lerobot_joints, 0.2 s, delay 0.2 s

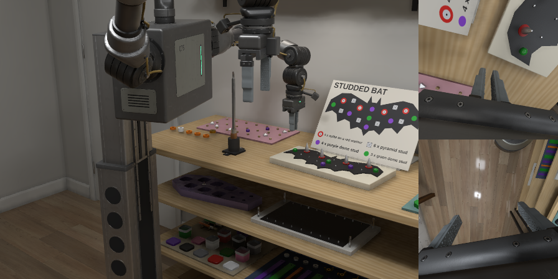R joints -27 142 34 98 -77 44 131, 477 -415 451, 0 0 -100, 0 100 0, 110. L joints 93 85 -112 114 -73 -7 -75, 332 542 102, 0 0 -100, -22 -98 0, 12. Torso joints 781. Base. Camera 804 -1465 679, -37 88 -29, 92 38 -2
{"right_j1.pos": -26.7, "right_j2.pos": 142.2, "right_j3.pos": 33.7, "right_j4.pos": 97.7, "right_j5.pos": -76.9, "right_j6.pos": 43.6, "right_j7.pos": 130.8, "right_grip.pos": 100, "left_j1.pos": 93.4, "left_j2.pos": 85.4, "left_j3.pos": -111.8, "left_j4.pos": 114.4, "left_j5.pos": -72.9, "left_j6.pos": -7.2, "left_j7.pos": -74.8, "left_grip.pos": 11, "t1.pos": 781.5, "forward.pos": 0.0, "left.pos": 0.0, "turn_left.pos": 0.0}

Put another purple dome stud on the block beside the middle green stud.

{"right_j1.pos": -26.8, "right_j2.pos": 142.2, "right_j3.pos": 33.7, "right_j4.pos": 97.7, "right_j5.pos": -76.9, "right_j6.pos": 43.6, "right_j7.pos": 130.8, "right_grip.pos": 100, "left_j1.pos": 96.2, "left_j2.pos": 98.2, "left_j3.pos": -112.6, "left_j4.pos": 106.5, "left_j5.pos": -74.4, "left_j6.pos": -5.2, "left_j7.pos": -90.3, "left_grip.pos": 16, "t1.pos": 781.7, "forward.pos": 0.0, "left.pos": 0.0, "turn_left.pos": 0.0}
